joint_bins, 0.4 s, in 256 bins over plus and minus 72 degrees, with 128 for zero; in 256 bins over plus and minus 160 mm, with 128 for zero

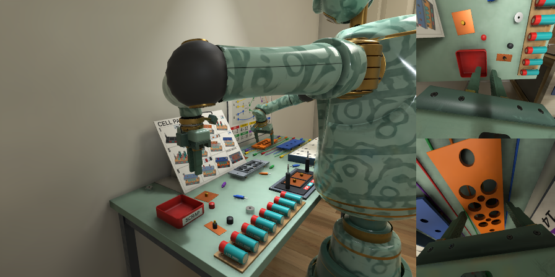R joints 79 48 -96 47 -131 82 75, 549 -561 31, -1 -34 -94, 100 -3 0, 89. L joints 98 65 -99 118 117 -98 -29, 420 297 156, 0 -2 -100, -93 37 0, 22. Torso joints 327. Base. Camera 21 779 388, 57 -79 -22, -82 -58 -5

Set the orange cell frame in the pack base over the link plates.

127 128 128 127 128 127 128 206 128 128 128 128 128 128 128 50 128 128 128 128
